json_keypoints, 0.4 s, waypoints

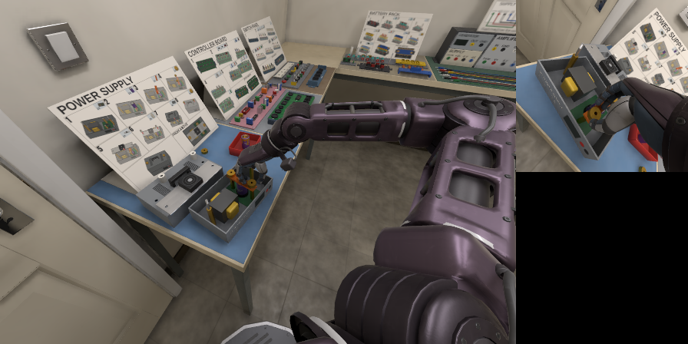R 429 -209 93, -1 0 -100, 67 74 -1, 25, tips 13 20 104, 20 58 105, 6 58 105, -8 34 55, -18 34 48. Base. Head -31 46. Camera 120 -45 482, 60 -36 -72, -51 -86 0
{"arm": {"points": [429.8, -208.7, 213.4, 413.9, -225.8, 93.5, 444.3, -192.2, 93.2], "thumb": [12.8, 20.4, 104.4], "index": [20.5, 58.1, 105.5], "middle": [5.5, 58.3, 105.0], "ring": [-8.2, 33.8, 54.9], "little": [-18.5, 33.6, 48.5]}, "base": [0.0, 0.0, 0.000], "head": [-0.537, 0.798]}

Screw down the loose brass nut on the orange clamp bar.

{"arm": {"points": [429.3, -207.9, 211.7, 432.6, -230.3, 91.8, 425.8, -185.8, 91.7], "thumb": [13.1, 20.1, 104.4], "index": [20.4, 58.3, 105.5], "middle": [5.5, 58.4, 105.0], "ring": [-8.2, 33.8, 54.8], "little": [-17.9, 33.1, 49.6]}, "base": [0.0, -0.1, 0.000]}
